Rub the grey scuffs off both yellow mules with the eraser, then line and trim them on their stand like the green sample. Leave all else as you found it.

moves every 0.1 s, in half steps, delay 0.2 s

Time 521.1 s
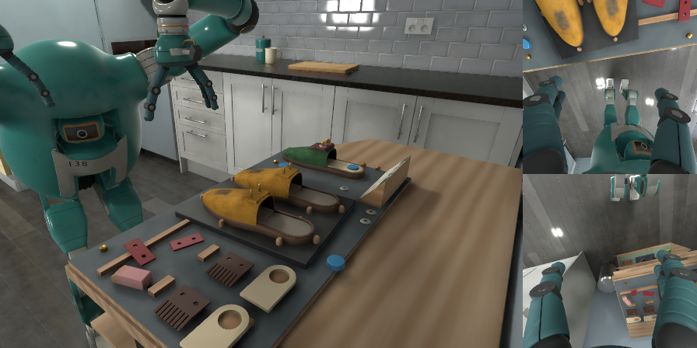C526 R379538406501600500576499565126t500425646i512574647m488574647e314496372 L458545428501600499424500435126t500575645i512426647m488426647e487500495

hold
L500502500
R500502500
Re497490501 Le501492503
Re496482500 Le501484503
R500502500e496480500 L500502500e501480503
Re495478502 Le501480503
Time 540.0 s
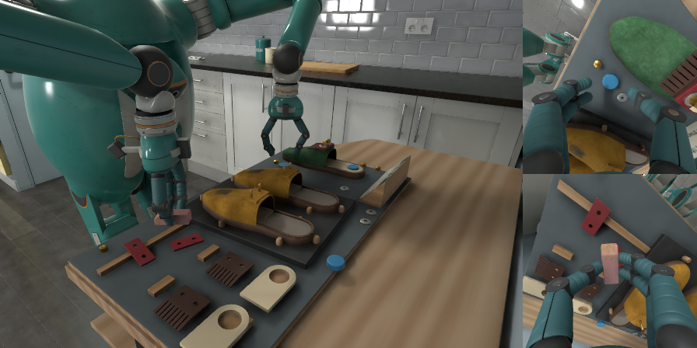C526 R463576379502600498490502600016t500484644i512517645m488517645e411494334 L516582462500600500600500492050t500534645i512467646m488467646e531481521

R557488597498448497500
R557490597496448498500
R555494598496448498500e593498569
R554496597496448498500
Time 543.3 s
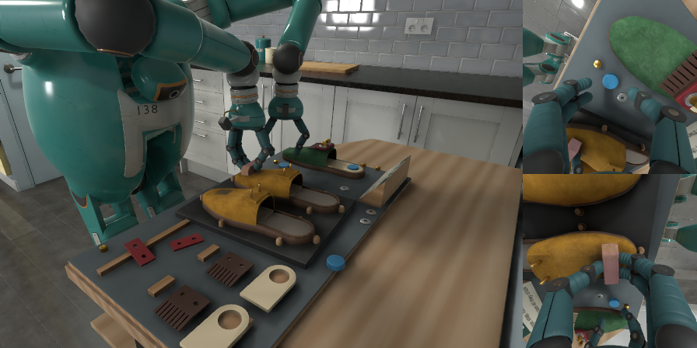C526 R495578427507600496416508554016t500484644i512518646m488518646e454501367 L516583462500600500600500492050t500534645i512467646m488467646e531481521

R491506504
R523498484
R507504493
R478512513i500480492
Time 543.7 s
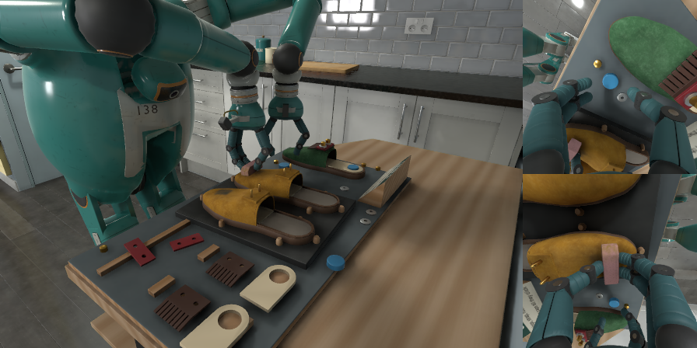C526 R495579427507600496416508554016t500484644i512518646m488518646e454502367 L516583462500600500600500492050t500534645i512467646m488467646e531481521

R492506503
R523498484
R507504495
R473514517
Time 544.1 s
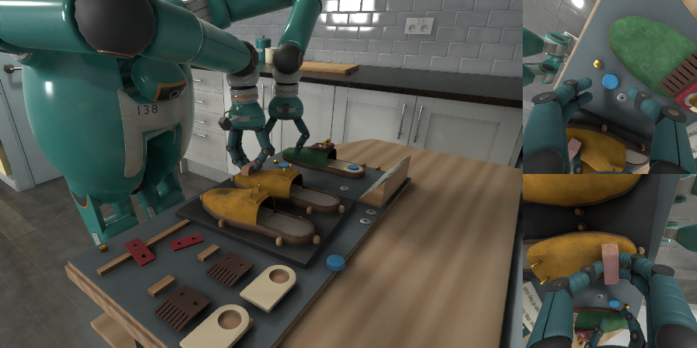C526 R495579427507600496416508554016t500484644i512517646m488517646e454502367 L516583462500600500600500492050t500534645i512467646m488467646e531481521

R467516519
R484510509
hold
hold
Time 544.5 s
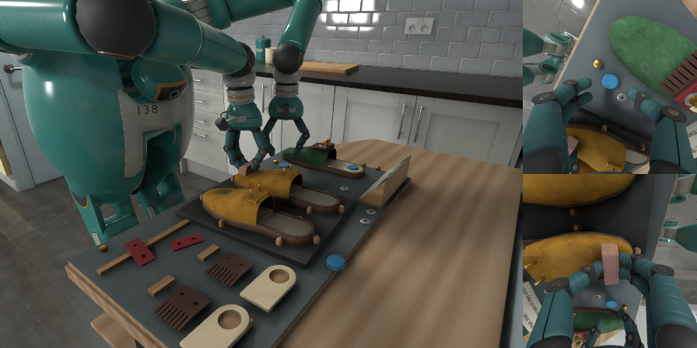C526 R491580429508600495416509554016t500484644i512517646m488517646e455502367 L516583462500600500600500492050t500534645i512467646m488467646e531481521

R489494488
R479480471
R472474447
R463478428
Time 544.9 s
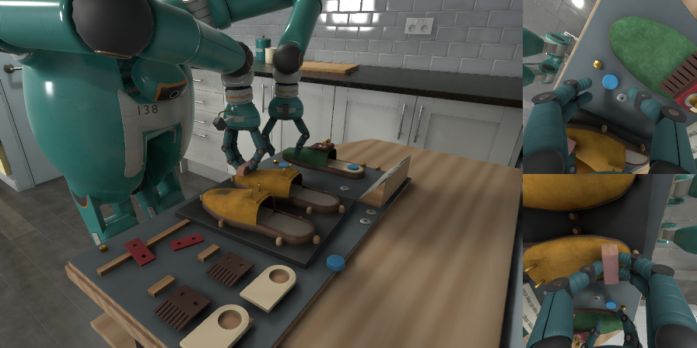C526 R489578426507600495416508554016t500484644i512517646m488517646e452501364 L516583462500600500600500492050t500534645i512467646m488467646e531481521

R459486421
R461492425
R466500438
R474504453
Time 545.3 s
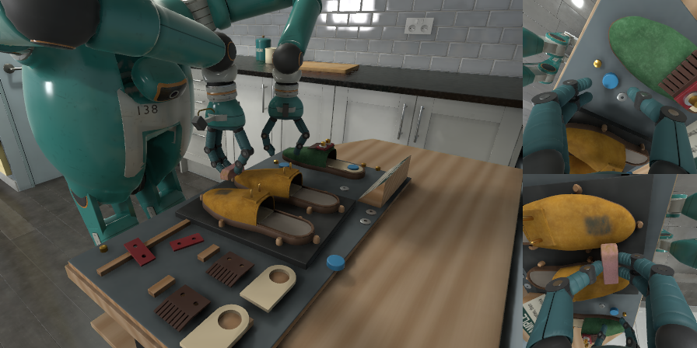C526 R480574410507600496416508554016t500483644i512517646m488517646e440498350 L516582462500600500600500492050t500534645i512467646m488467646e531481521

R485512469
R496520483e491504494
R500518493
R502512496
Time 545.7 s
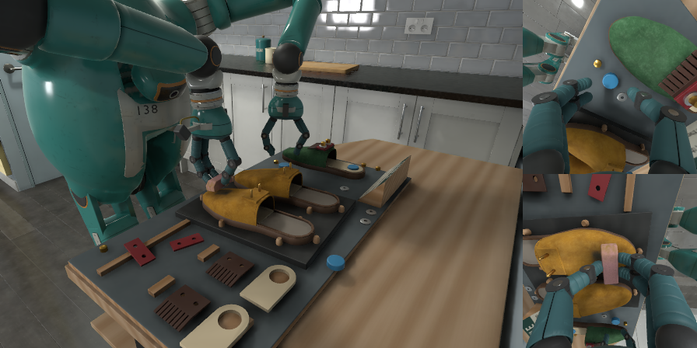C526 R477577402507600496416508554016t500483644i512517646m488517646e433498345 L516583462500600500600500492050t500534645i512467646m488467646e531481521

hold
hold
R504502499
R516500491
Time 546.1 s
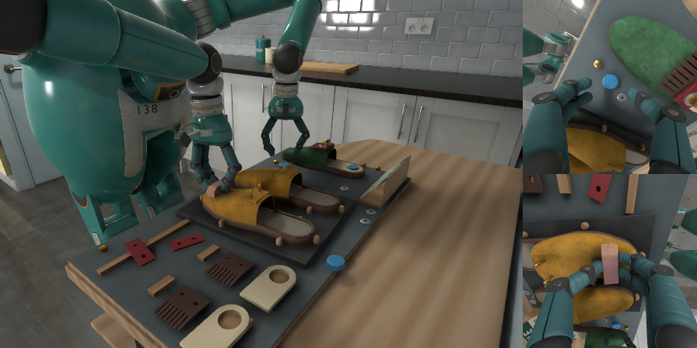C526 R477578402507600496416508554016t500484644i512517646m488517646e433499345 L516583462500600500600500492050t500534645i512467646m488467646e531481521

R521500488
R492510506
R466514524
R492504506
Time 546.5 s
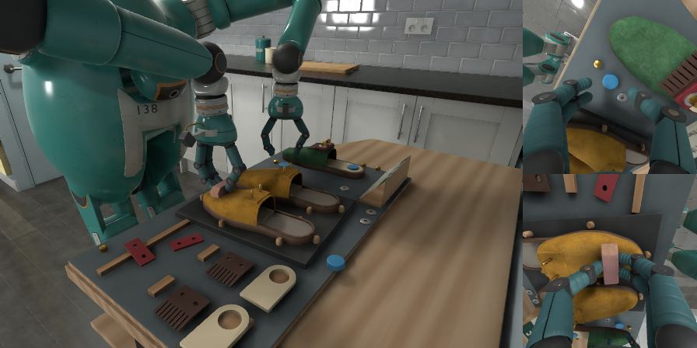C526 R478578402507600496416508554016t500484644i512517646m488517646e434499345 L516583462500600500600500492050t500534645i512467646m488467646e531481521

R528494480
R508504494
R471514518
R491506504
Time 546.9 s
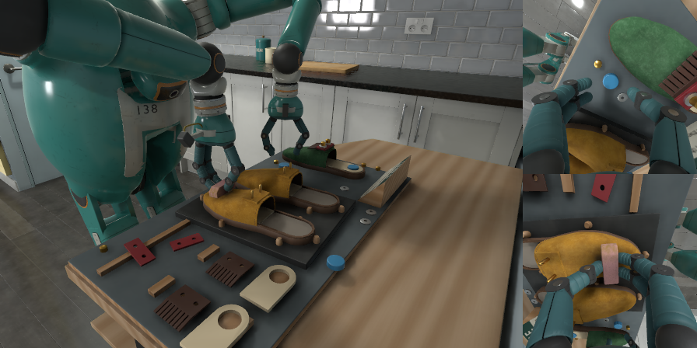C526 R478578402507600496416508554016t500484644i512517646m488517646e434499345 L516583462500600500600500492050t500534645i512467646m488467646e531481521

R528496480
R510504493t500520491
R473514517
R492506506
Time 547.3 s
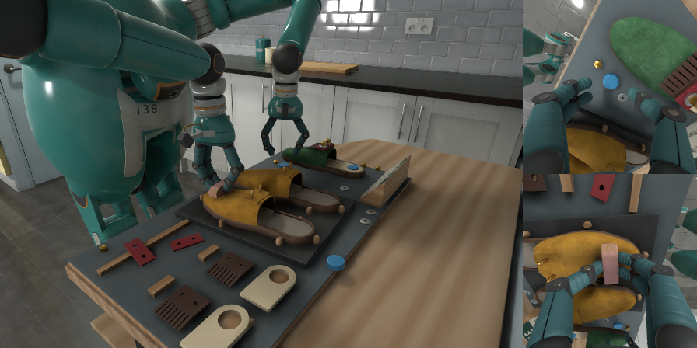C526 R478578402507600496416508554016t500484644i512517646m488517646e433500345 L516583462500600500600500492050t500534645i512467646m488467646e531481521

R527496483
R508504494
R473514517
R492506503
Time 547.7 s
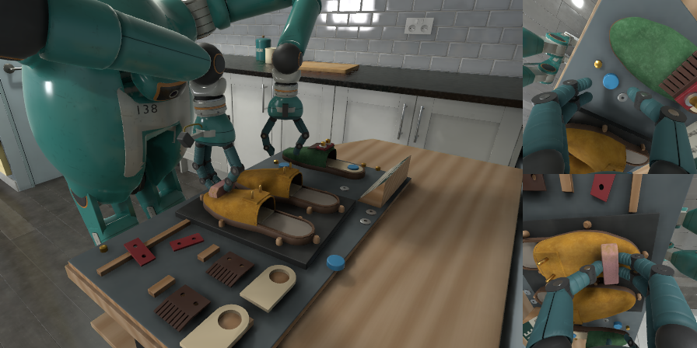C526 R478578402507600496416509554016t500483644i512517646m488517646e433500345 L516583462500600500600500492050t500534645i512467646m488467646e531481521

R528496480
R508504494
R473514517
R492506506
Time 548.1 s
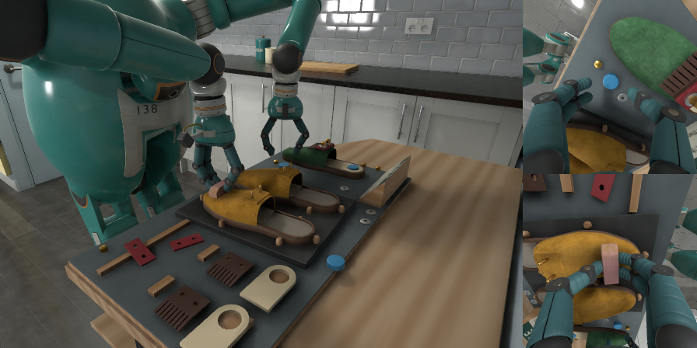C526 R478578402507600496416509554016t500484644i512517646m488517646e433501345 L516583462500600500600500492050t500534645i512467646m488467646e531481521

R528496480
R510504493
R468516520
R463516524
